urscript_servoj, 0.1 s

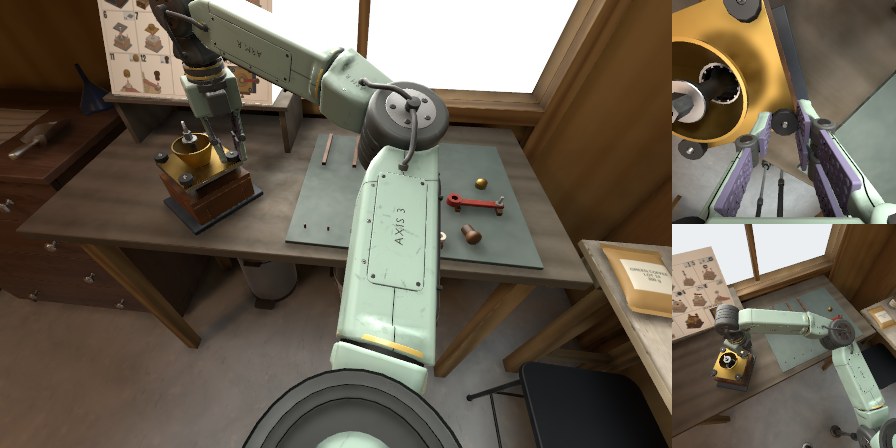R joints 10 106 -79 78 -76 104 34, 716 291 134, 0 0 -100, 60 -80 0, 24. Torso joints 619. Base. Camera 234 10 486, 66 9 -75, 13 -99 0
servoj([0.1756, 1.8559, -1.3776, 1.3550, -1.3241, 1.8134, 0.5942])
rq_move(203)
set_torso([0.619])
set_base([0.000, 0.000, 0.0000])

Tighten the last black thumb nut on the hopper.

servoj([0.1803, 1.8623, -1.3842, 1.3579, -1.3160, 1.8072, 0.7010])
rq_move(254)
set_base([0.000, 0.000, -0.0001])
